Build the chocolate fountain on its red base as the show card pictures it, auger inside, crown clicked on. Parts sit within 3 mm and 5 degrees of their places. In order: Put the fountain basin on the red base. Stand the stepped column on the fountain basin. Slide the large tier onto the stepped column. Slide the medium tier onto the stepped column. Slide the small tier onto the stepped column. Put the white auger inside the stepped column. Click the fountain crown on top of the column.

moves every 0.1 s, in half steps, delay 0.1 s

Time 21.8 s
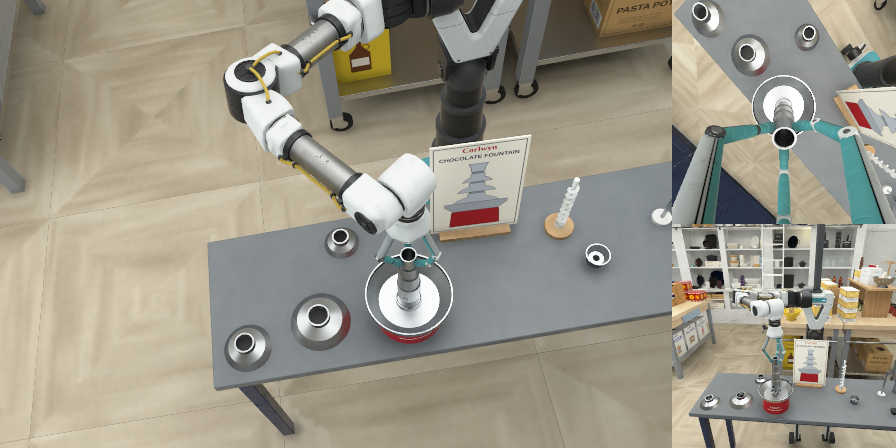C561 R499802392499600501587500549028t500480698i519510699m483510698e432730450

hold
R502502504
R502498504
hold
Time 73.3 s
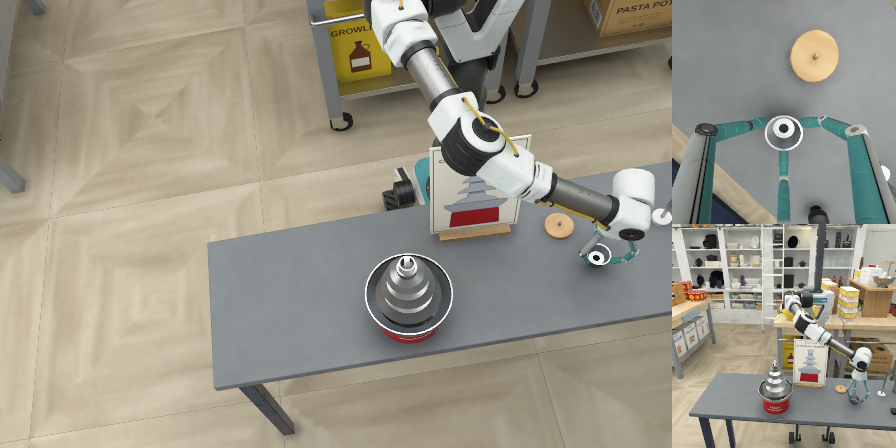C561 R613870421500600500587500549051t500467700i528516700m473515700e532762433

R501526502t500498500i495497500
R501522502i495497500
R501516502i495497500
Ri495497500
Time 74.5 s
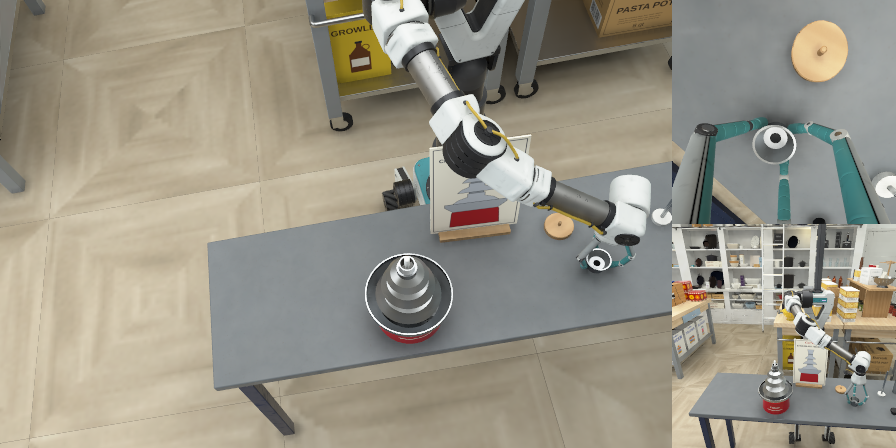C561 R613875421500600500587500549040t500465700i510506700m472516700e533765434

Ri495497500
Ri495497500
Rt500506499i494497498m506496499
Rt500519496i481489490m521488494
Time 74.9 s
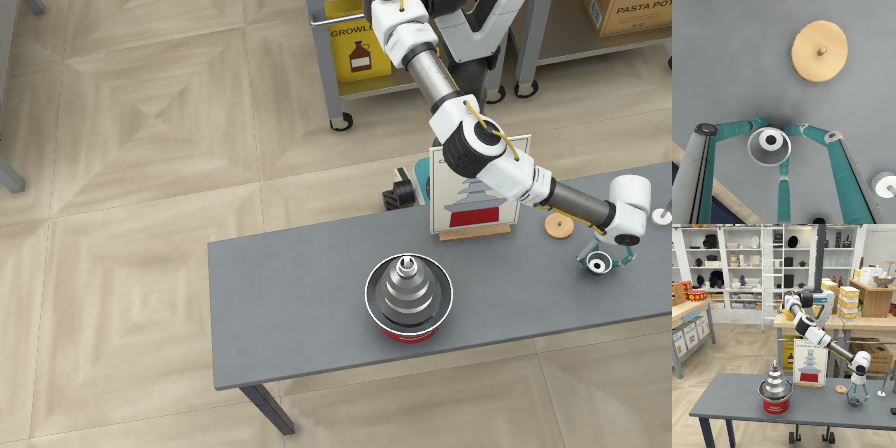C561 R613875421500600500587500549032t500467699i503502699m474515699e533765434

Rt500529491i470483481m534480487
Rt500498501i505503503m497502502
R501492502t500487505i538522510m484509507
R501478502t500480505i540524511m475514507
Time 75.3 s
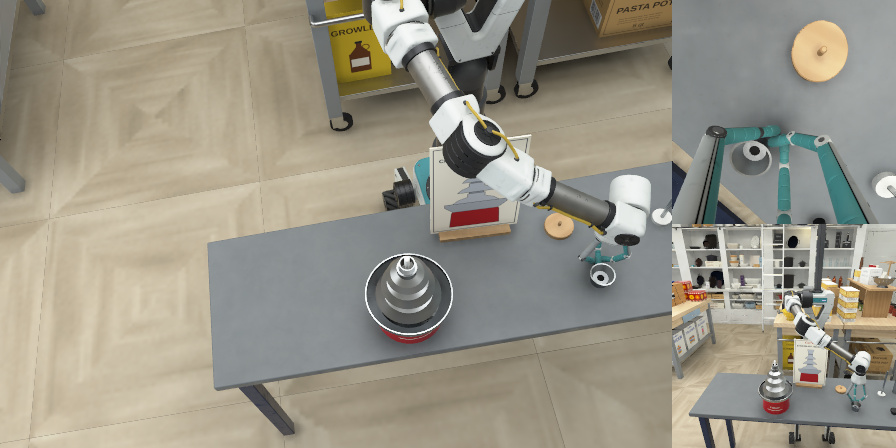C561 R613875421500600500587500549017t500476699i501500697m483510698e533765434

R501458502t500486501i533519502m483509501
R500442500t500486500i520512500m486508500
R501440493
R500452482
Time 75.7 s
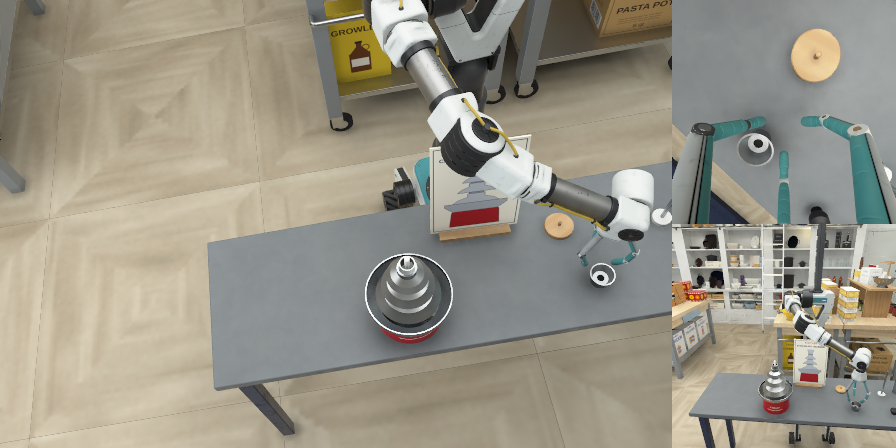C561 R613867420500600500587500549069t500459700i535520699m464521700e532760433

R499470476
R499490476
R500500482
R500504491
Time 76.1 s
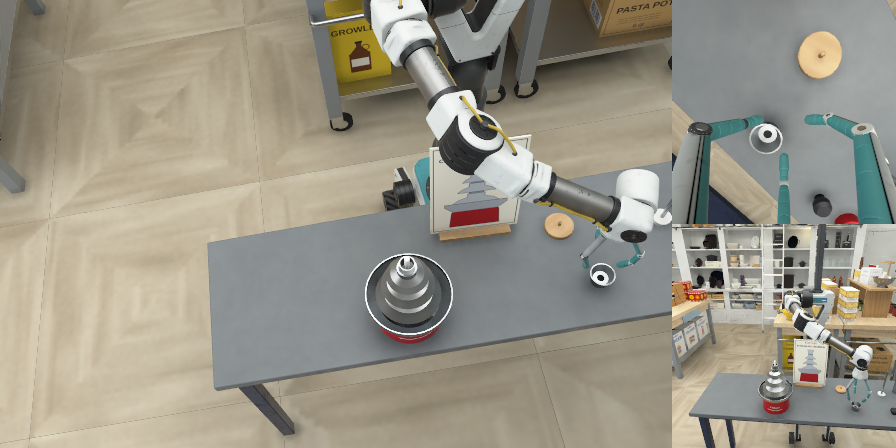C561 R613864416500600500587500549072t500458700i537521699m463521700e531759432

R501504497
hold
hold
hold
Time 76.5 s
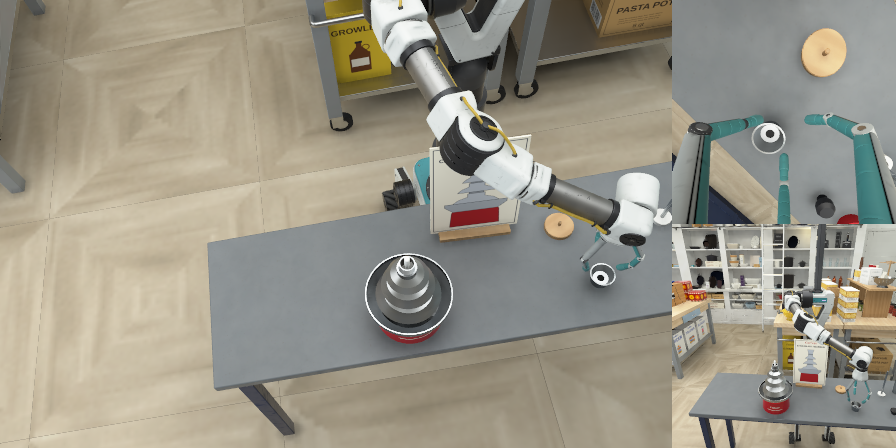C561 R613865416500600500587500549072t500458700i537521699m463521700e531759432

R501494493
R502490481
R502488468
R504492462
R502498468
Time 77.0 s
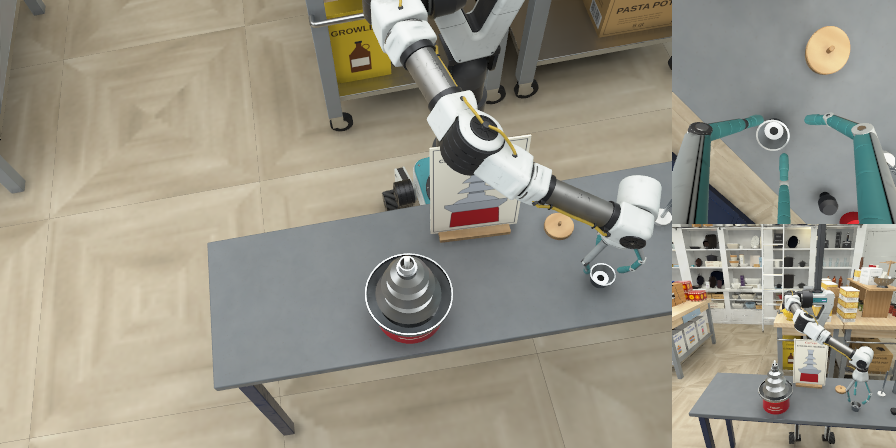C561 R613864412500600500587500549072t500458700i537521699m463521700e532760433

R503502479
R501504488
R502504495
hold
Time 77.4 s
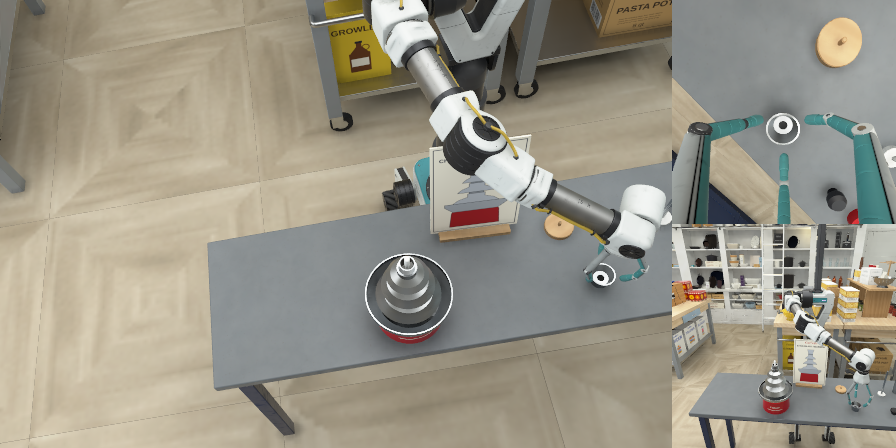C561 R613864408500600500587500549072t500458700i537521699m463521700e533761433

hold
hold
R501508502t500503500i498499500m503498500
R503518501t500505500i496497500m504497500
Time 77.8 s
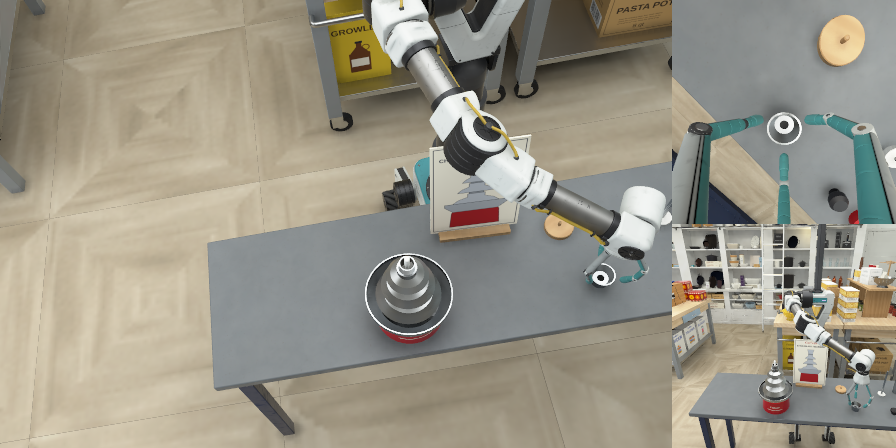C561 R613865407500600500587500549072t500458700i537521699m463521700e533761433

R503526501t500505500m504497500
R503528501t500505500i496498500m505498500
R502528504t500505500i496498500m505498500
R501528502t500505500i496498500m505498500
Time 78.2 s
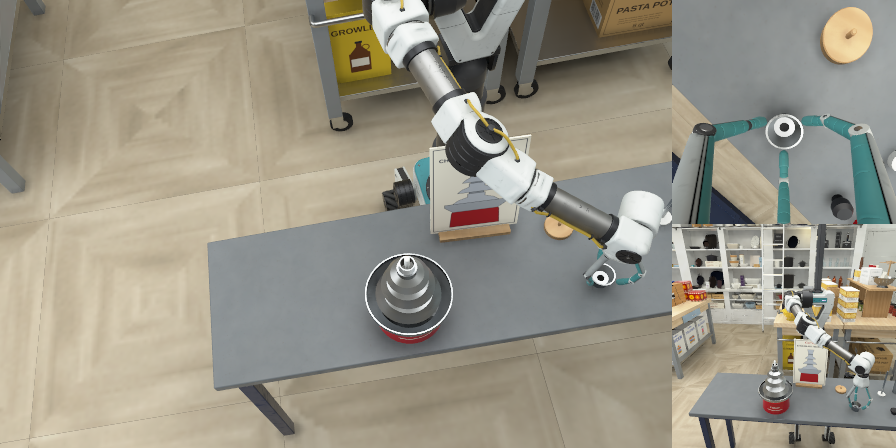C561 R614870407500600500587500549058t500465700i531518699m470518700e535765435

R499528503t500505500i496498500m505497500
R499524503t500505500i496498500m505497500
R501518502500502500500t500505500i496498500m505497500
R501512502t500505500i496497500m505497500
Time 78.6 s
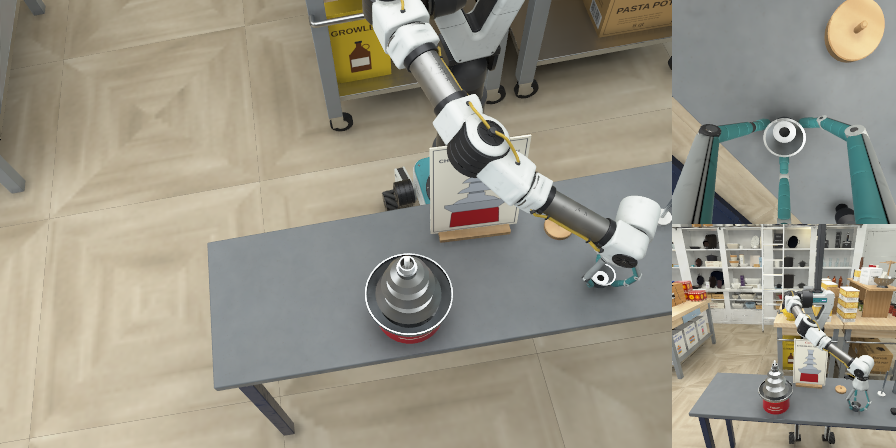C561 R614874407500600500587500549046t500471700i527516699m475515700e536767436

Rt500505500i496497500m505497500
Rt500505500i496497500m505497500
Rt500502499i498499499m502498499
Rt500512496i485491495m516491494
Rt500524492i471484489m529483488
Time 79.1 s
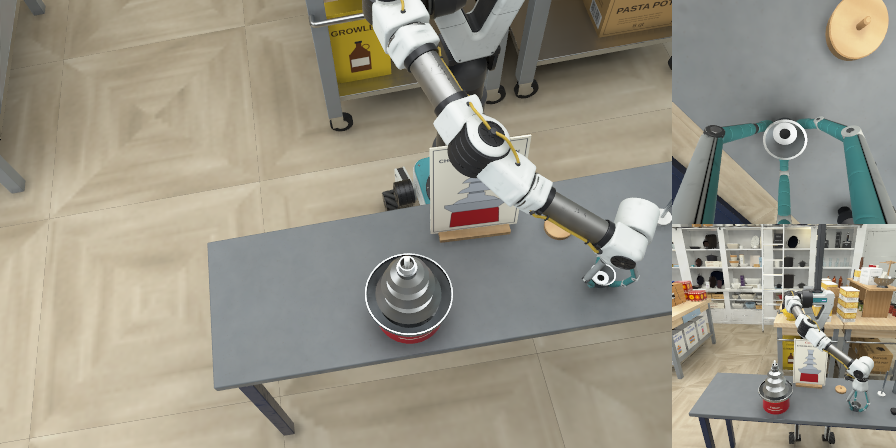C561 R614875407500600500588500548039t500475700i524514699m479512700e536768436

Rt500531488i462478483m538478482
R499490503t500529489
R497474504t500528490
R484452499t500527491i462478483m537477482
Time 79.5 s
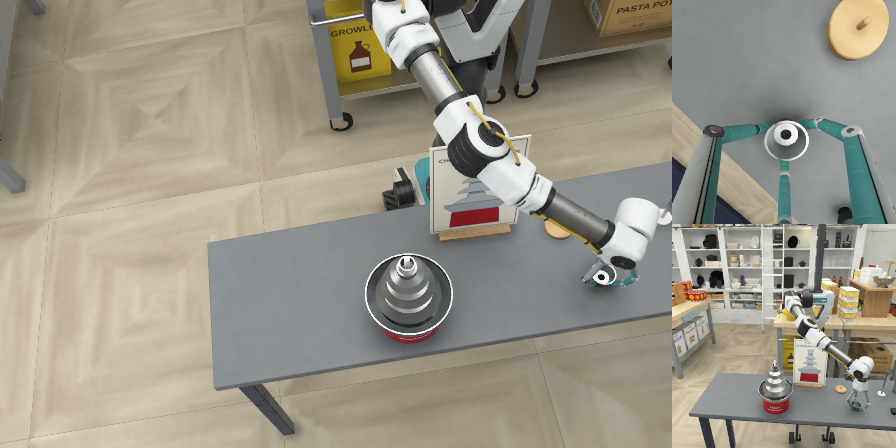C561 R613875407500600500588500548035t500479698i523513699m481513699e535767436

R462430496i461478483
R436414491
R413406491e404422457
R399404489
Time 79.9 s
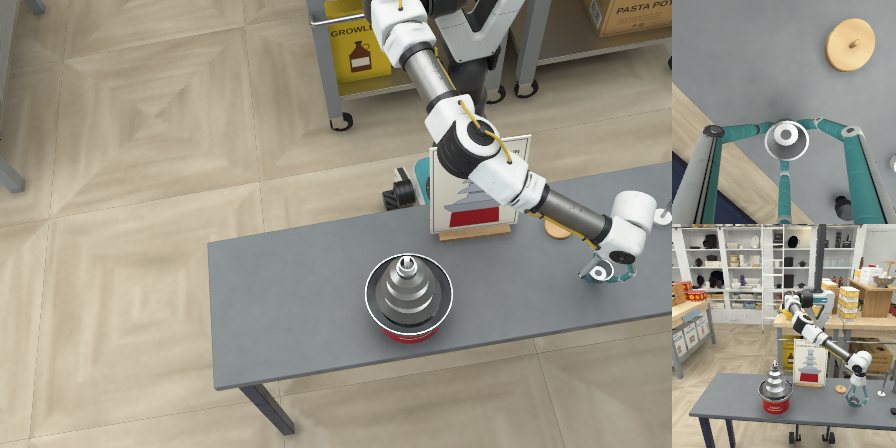C561 R608865406500600500588500548035t500479698i523513699m480512699e528760431

R393404489
R393404489
R393404489
R395402489
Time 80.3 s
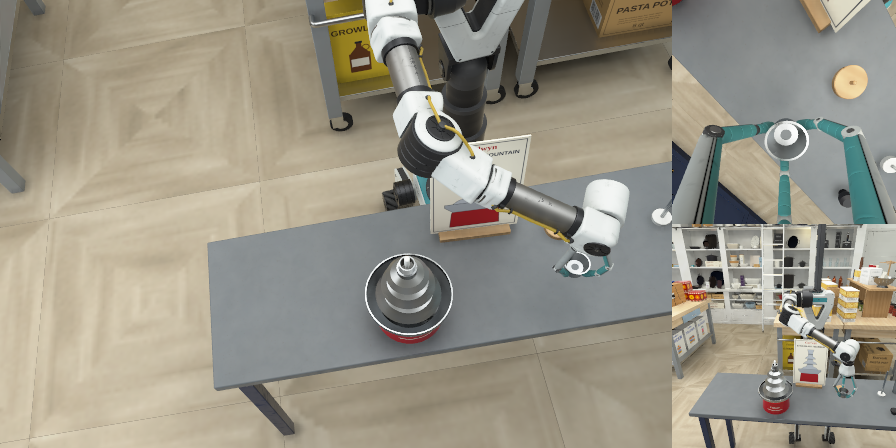C561 R588847404501600499588500548035t500479698i523513699m480512699e504744425

R395402489
R395402489
R395402489
R395402490t500526491i461479483m538478482
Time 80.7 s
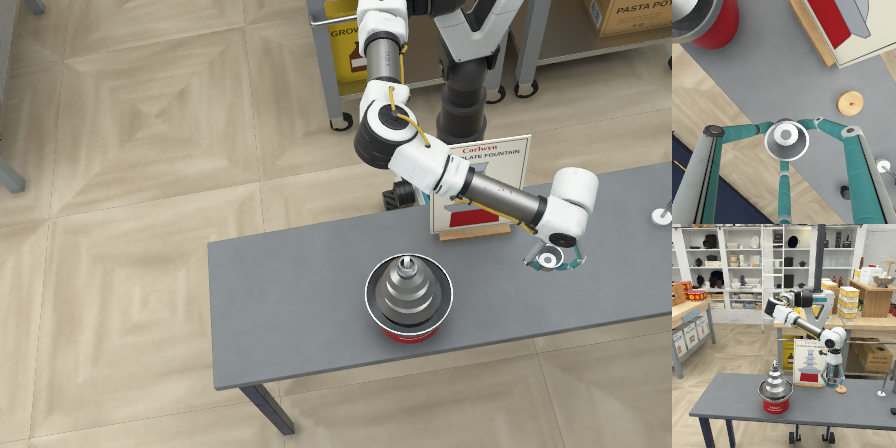C561 R572833402501600500588500548035t500479698i523513699m480512699e489736425

R397402490
R395402490
R395402489
R393404489e408460540
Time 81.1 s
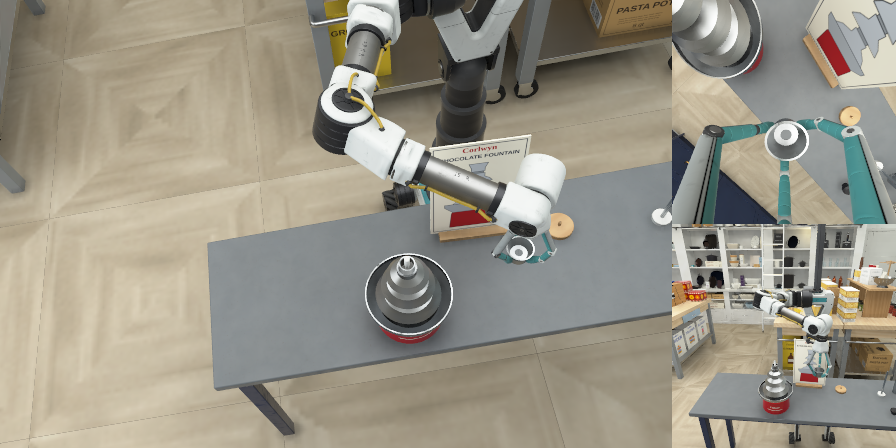C561 R552815399501600500588500548035t500479698i523514699m480513699e467726431

R390408489e410466543
R386414488e412472547
R383420488e413480549
R378432486
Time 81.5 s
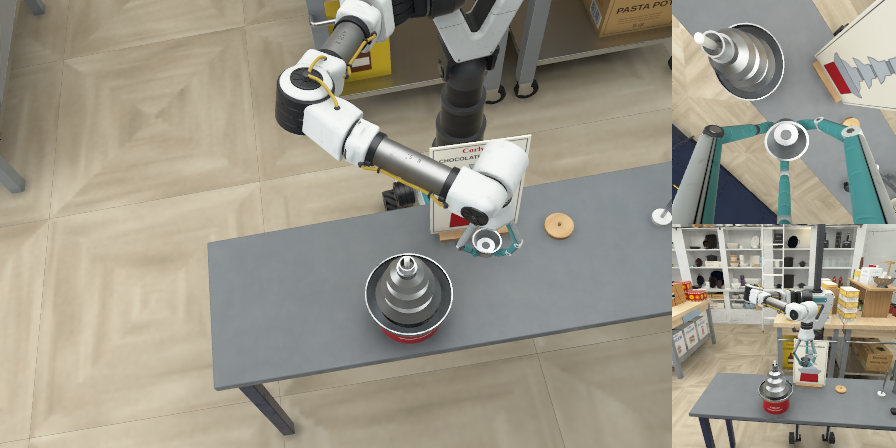C561 R535802397501600500588500548035t500479698i523514699m480513699e455721437

R371446485
R371464485
R376482487
R395502489
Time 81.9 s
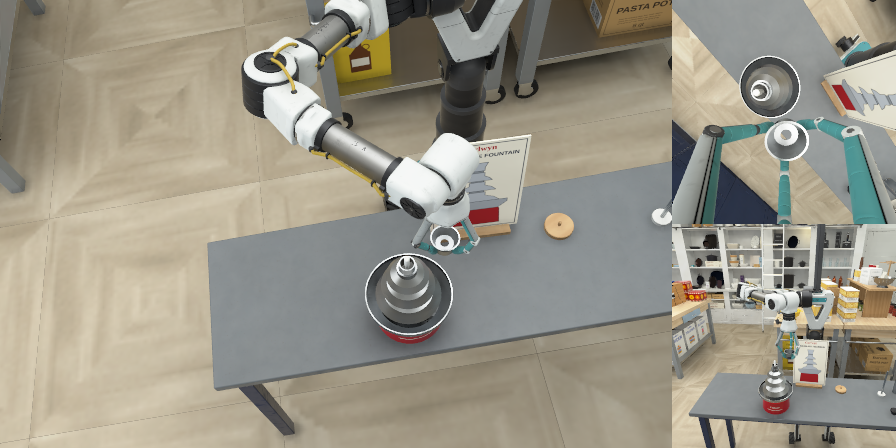C561 R511792394501600500588499548035t500479698i523514699m480513699e437721448

R423526493t500525492m539479482
R454540496
R479544499i460479482
R496534502
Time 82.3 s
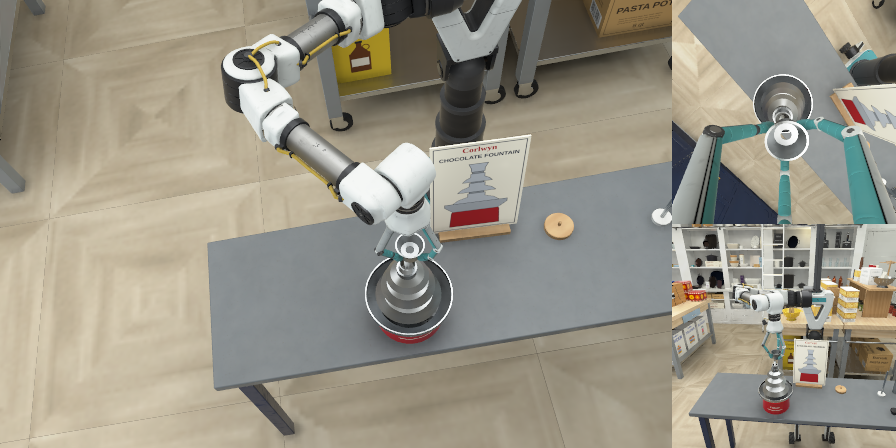C561 R498795392500600500588499548035t500479698i523514699m481513699e432725452

R502520504
R502508504
hold
hold
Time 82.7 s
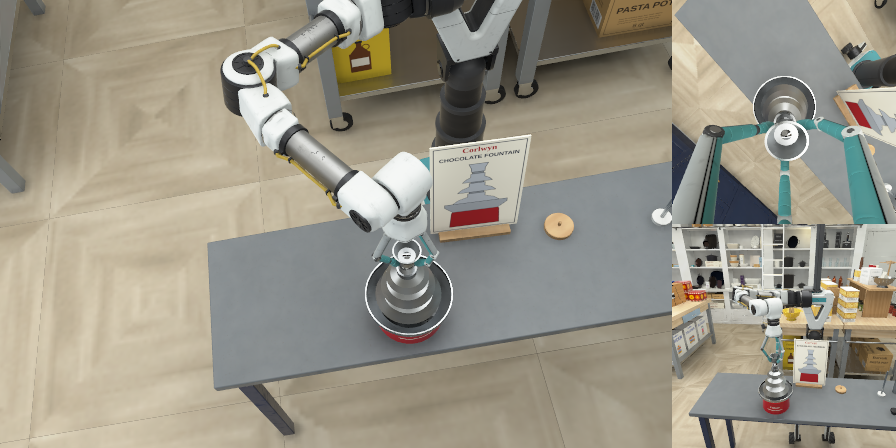C561 R497800392500600500588500548035t500479698i523514699m481513699e431727452

hold
R501498502
R500500500500498500500i460480482m539478481
R500502500
R500506500e497498504
R501510502
